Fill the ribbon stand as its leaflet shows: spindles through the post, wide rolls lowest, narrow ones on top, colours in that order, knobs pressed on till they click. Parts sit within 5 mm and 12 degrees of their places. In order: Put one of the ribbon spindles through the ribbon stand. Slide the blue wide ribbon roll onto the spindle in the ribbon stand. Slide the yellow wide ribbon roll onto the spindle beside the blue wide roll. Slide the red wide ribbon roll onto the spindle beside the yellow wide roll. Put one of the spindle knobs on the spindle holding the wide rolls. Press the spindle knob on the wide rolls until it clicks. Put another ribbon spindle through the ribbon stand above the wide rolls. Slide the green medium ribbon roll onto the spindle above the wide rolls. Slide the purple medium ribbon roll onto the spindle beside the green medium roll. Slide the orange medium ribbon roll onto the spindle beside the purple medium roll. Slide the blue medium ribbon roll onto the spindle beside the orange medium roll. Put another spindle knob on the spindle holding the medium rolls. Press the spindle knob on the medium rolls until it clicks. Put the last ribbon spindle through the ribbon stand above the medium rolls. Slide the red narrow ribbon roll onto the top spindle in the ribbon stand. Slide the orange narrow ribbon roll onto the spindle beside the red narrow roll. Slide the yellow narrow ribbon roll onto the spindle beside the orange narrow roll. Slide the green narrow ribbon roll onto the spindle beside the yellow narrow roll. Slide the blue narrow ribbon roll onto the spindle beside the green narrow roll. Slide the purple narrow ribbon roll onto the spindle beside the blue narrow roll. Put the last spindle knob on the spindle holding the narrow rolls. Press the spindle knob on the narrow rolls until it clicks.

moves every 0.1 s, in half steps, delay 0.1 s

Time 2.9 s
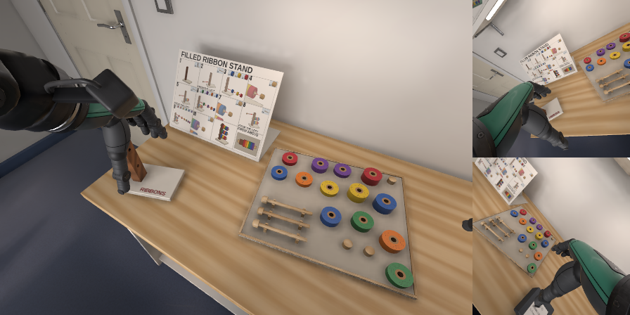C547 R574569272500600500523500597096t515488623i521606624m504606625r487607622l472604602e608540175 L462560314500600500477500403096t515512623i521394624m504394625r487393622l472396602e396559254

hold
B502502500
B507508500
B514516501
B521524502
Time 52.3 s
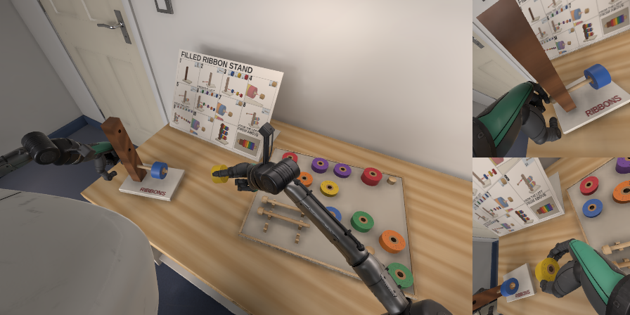C547 R482621356408530526540569560044t515517624i524575625m506576625r490543556l478541551e562612261 L406629368518598496475501403018t516476606i517429607m506457574r490460566l478461559e338577279

R399530525510498533500e439550517
R411530526511498529500e441542517
R425528522509498522500e447534513 Li500500501
R443522517507500516500e455526510
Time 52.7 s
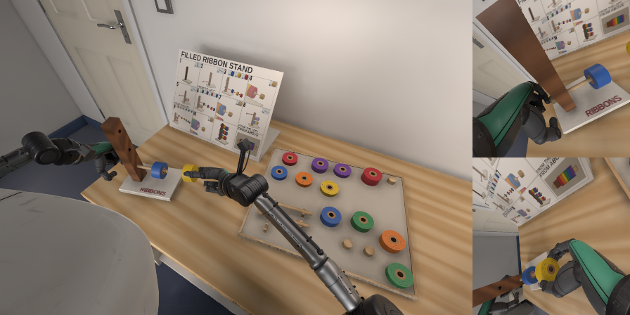C547 R464625360404510525524572565044t515517624i524575625m506576625r490543556l478541551e553619263 L406629368518598496475501403018t516476606i517430607m506457574r490460566l479461559e338578279

R457514512
R474506507502500504500
hold
hold
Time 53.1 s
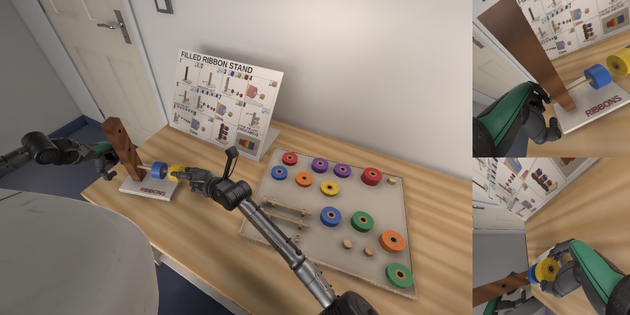C547 R455628363403501525518571568044t515517624i524575625m506576625r490543556l478541551e545623265 L406629368518598496475501403018t516476606i517430608m506457574r490460566l479461559e338578279

Li500500499
hold
R500500500 Li500499499
hold
hold
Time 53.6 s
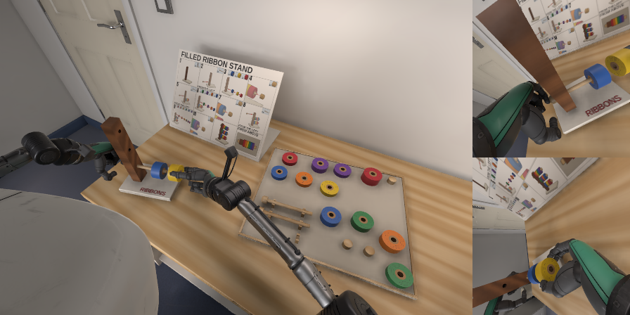C547 R455628363403501525518571568044t515517624i524575625m506576625r490543556l478541551e545623266 L406629368518598496475501403018t516476606i517429607m506457574r490460566l479461559e338578279

hold
R494502502
R488504503500502502500 Li500500501
R486506505502502504500
R488504505
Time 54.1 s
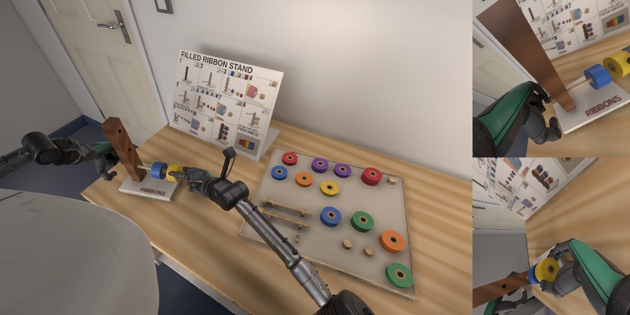C547 R453629364403499526518571568044t515517624i524575625m506576625r490543556l478541551e543624266 L406629368518598496475501403019t516476606i517429608m506457574r490460566l479461559e338578279

R488502503 Li500501500
R488500501t500518497i500492499
R490500502
R490498504
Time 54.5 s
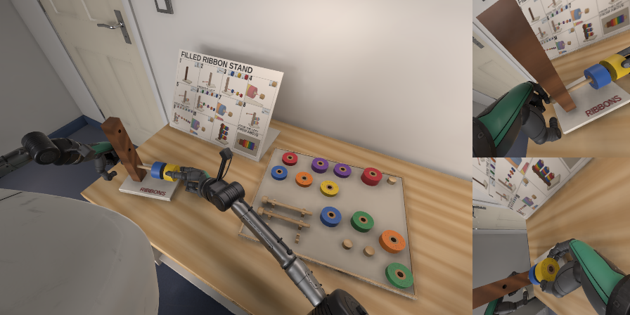C547 R451629364403499526517571568044t515517624i524575625m506576625r490543556l478541551e542625266 L406629368518598496475501403018t516476606i517430608m506457574r490460566l479461559e338578279

R484498505
R476498505
R470498507
R468498508
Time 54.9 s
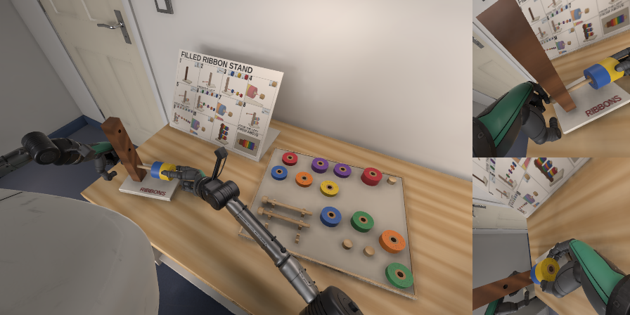C547 R446629366403499526517571568044t515517624i525575625m506576625r490543556l478541551e538625269 L406629368518598496475501403018t516476606i517430608m506457574r490460566l479461559e338578279

R472498507
R478498505
R488498503
hold
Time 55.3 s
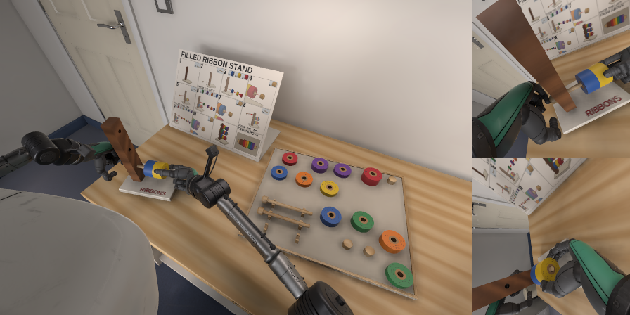C547 R441629367403499526517571568044t515517624i525575625m506576625r490543556l478541551e533625270 L406629368518598496475501403018t516476606i517430608m506457574r490460566l479461559e338578279

R500500500
Li500500499
hold
Rt501509499i499496500m500495499
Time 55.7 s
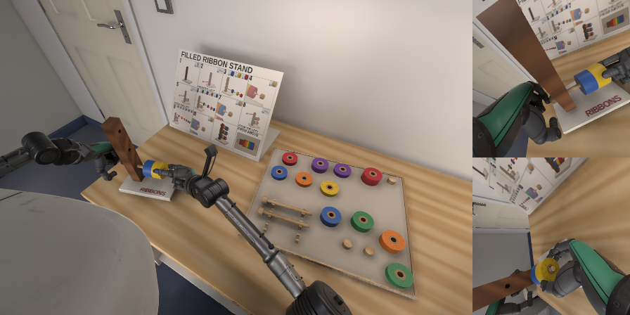C547 R441629367403499526517571568044t515517624i525575625m506576625r490543556l478541551e533625270 L406629368518598496475501403018t516476606i517430607m506457574r490460566l479461559e338578279

Rt500501500i500499500m500499500
Rt500499500i500501500m500501500
Rt500499500i500502500m500502500
Rt500499500i500502500m500502500 Li500500501
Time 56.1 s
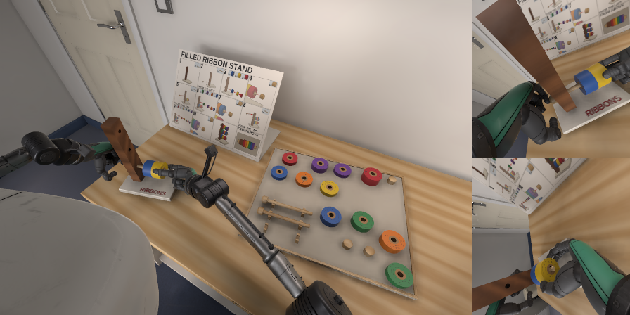C547 R441629367403499526517571568048t515515624i525577625m506578625r490543556l478541551e533625270 L406629368518598496475501403018t516476606i517430607m506457574r490460566l478461559e338578279

Rt500498500i500503500m500503500
Rt500496500i500505500m500504500r500499504l500500502
Rl500499503
Ri499503500r500498506l501498506
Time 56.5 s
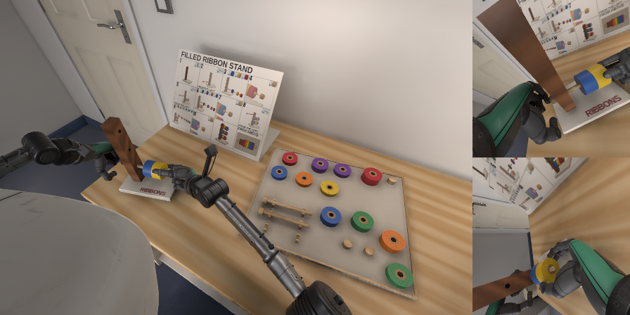C547 R441629367403499526517571568056t515511624i525582626m507582625r490542559l478541553e533625270 L406629368518598496475501403018t516476606i517430608m506457574r490460566l479461559e338578279

Ri499501500r500499504
Rr500500504l500500503
Rr500500502l500500502
Rr500500502
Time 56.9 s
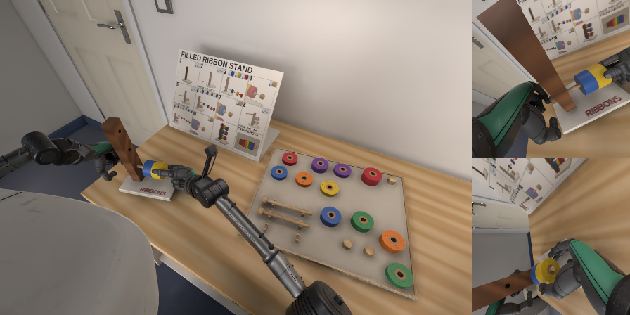C547 R441629367403499526517571568057t515511624i524583625m507583625r490541563l478540558e533625270 L406629368518598496475501403018t516476606i517430608m506457574r490460566l479461559e338578279

Rr500500502
R510500496r500500502l501500501
R530498491e530494493
R557498487498498494500 Li500500499
R583496484498498490500
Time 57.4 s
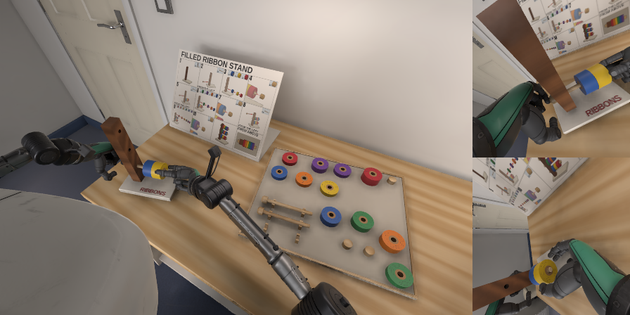C547 R447629366403500526518571568057t515511624i524583625m507583625r490541566l479539559e539624269 L406629368518598496475501403018t516476606i517430608m506457574r490460566l479461559e338578279

R603492487499498482500
R612490493497496474500
R614486497498494468500
R616486500496494466500e567444491
